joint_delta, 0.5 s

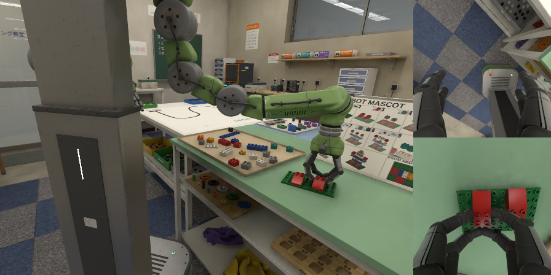R joints 88 10 44 44 138 121 -20, 99 -693 31, 0 0 -100, 34 94 0, 25, tips 18 -20 146, 18 21 146, -18 5 141, -18 -5 141. L joints 6 -45 93 69 69 -159 154, 396 229 157, 0 0 -100, 0 -100 0, 126, tips 18 74 147, 18 -74 147, -18 -74 147, -18 74 147. Torso joints 662. Base. Camera -630 -495 369, 92 25 -30, 27 -96 1

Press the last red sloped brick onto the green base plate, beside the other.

R502509491495505493502485t500525489i500464482m500483491r500518490 L499500501499500500501500 B500500500
